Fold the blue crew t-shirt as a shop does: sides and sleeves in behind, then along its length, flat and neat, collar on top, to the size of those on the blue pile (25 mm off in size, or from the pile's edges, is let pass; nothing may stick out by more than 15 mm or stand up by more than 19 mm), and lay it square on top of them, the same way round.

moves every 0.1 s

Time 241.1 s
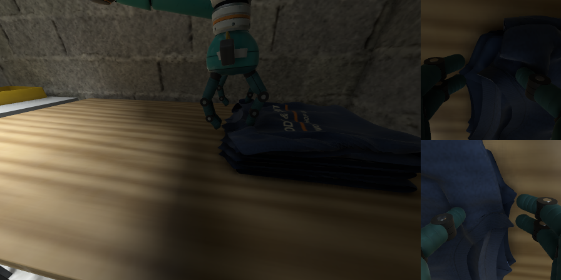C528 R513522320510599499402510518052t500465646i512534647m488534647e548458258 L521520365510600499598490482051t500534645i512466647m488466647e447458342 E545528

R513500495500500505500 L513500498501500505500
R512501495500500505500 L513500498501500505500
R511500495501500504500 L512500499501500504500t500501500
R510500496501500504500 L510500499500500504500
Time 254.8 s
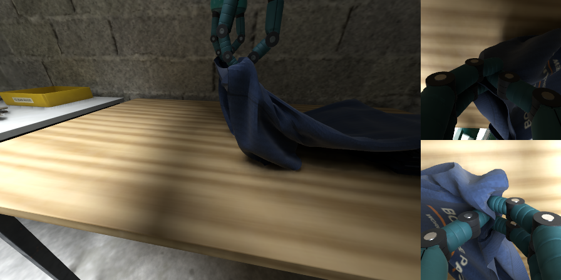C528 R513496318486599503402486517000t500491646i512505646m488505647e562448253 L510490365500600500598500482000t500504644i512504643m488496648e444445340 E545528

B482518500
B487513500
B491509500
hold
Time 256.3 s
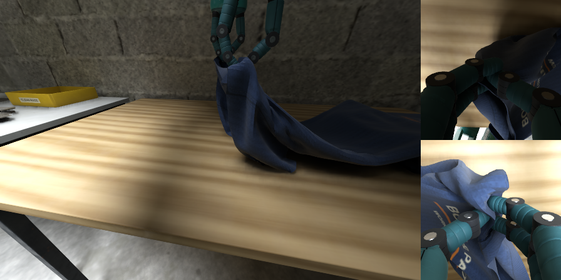C528 R513496318486599503403486517000t500491646i512505646m488505647e560448253 L510490365500600500598500482000t500504644i512504643m488496648e442445340 E545528

B494508500
B490514500
B485519500
B481523500
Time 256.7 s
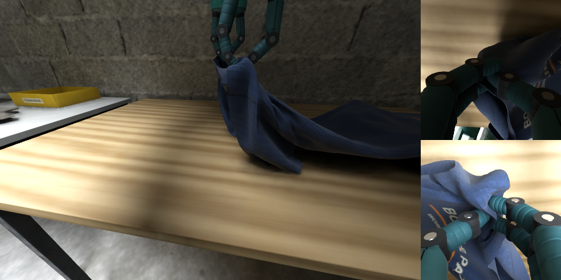C528 R513496318486599503403486517000t500491646i512505646m488505647e560448253 L510490365500600500598500482000t500504644i512504643m488496648e442445340 E545528

B479526500
B477530500
B474533500
B472535500
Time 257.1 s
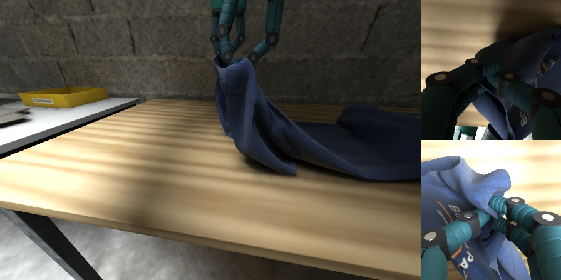C528 R513496318486599503403486517000t500491646i512505646m488505647e558448254 L510490365500600500598500483000t500504644i512504643m488496648e439445341 E545528

B471536500
B471536500
B471536500
B472536500
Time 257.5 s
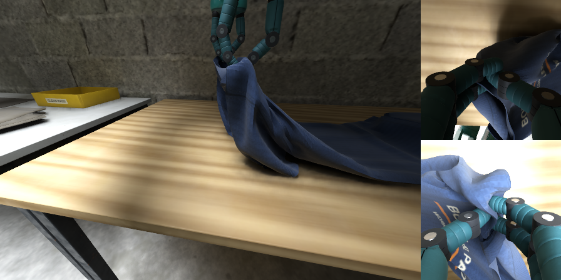C528 R513496318486599503403486517000t500491646i512505646m488505647e560448253 L510490365500600500598500482000t500504644i512504643m488496648e442445340 E545528

B473535500
B475532500
B477529500
B479526500
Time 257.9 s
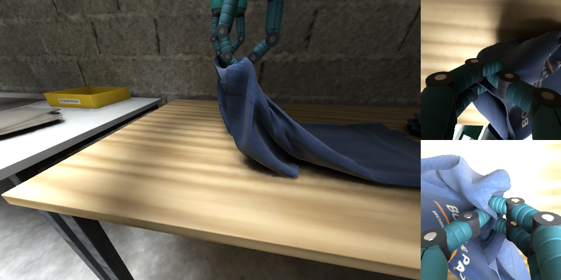C528 R513496318486599503402486517000t500491646i512505646m488505647e561448253 L510490365500600500598500482000t500504644i512504643m488496648e442445340 E545528

B482522500
B486517500
B490513500
B494508500
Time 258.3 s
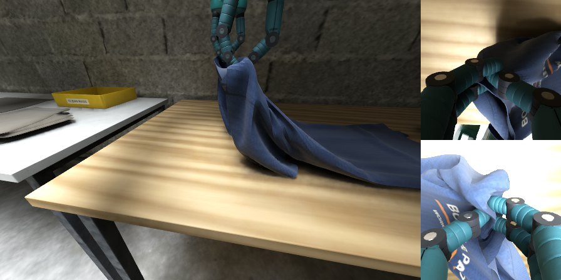C528 R513496318487599503402486517000t500491646i512505646m488505647e561448253 L510490365500600500598500482000t500504644i512504643m488496648e442445340 E545528

hold
hold
hold
hold
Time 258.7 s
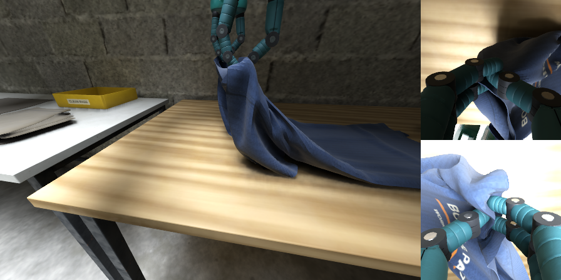C528 R513496318486599503403486517000t500491646i512505646m488505647e560448253 L510490365500600500598500482000t500504644i512504643m488496648e442445340 E545528

hold
hold
hold
hold
E490500
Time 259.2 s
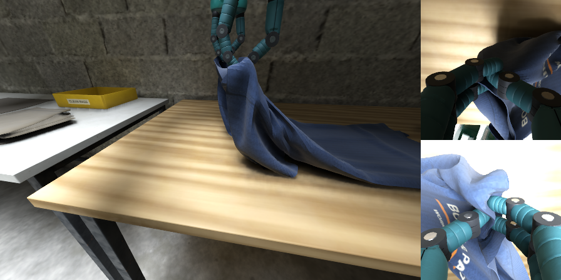C528 R513496318486599503403486517000t500491646i512505646m488505647e560448253 L510490365500600500598500482000t500504644i512504643m488496648e442445340 E545528

E465500
E431500
E402500
E388500
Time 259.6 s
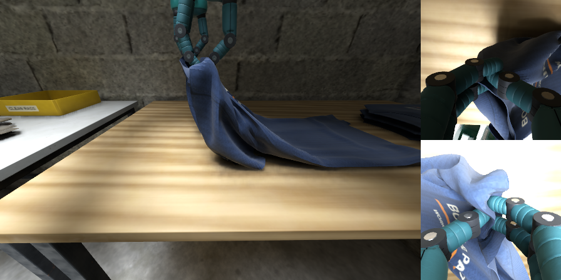C528 R497496319486599500401486500000t500491646i512505646m488505647e555448264 L486490365500600500600500500000t500504644i512504643m488496648e423445329 E535528

E394500
E419500
hold
hold
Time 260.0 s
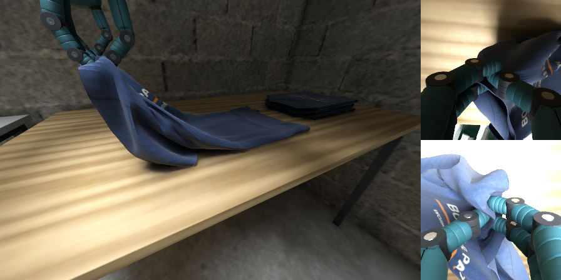C528 R459496310487599494410486459000t500491646i512505646m488505647e534448283 L430490347500600500591500541000t500504644i512504643m488496648e387445288 E511528

hold
hold
hold
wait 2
L499501500
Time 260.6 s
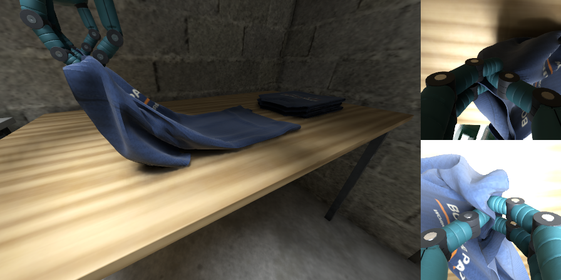C528 R455496308487599494412486455000t500491646i512505646m488505647e532448285 L425490344500600500589500545000t500504644i512504643m488496648e385445283 E508528

R499501501 L498502501
R497503502500500501500 L497503502
R496504503501500502500 L496504503
R495504503501501503500 L495506504501500501500
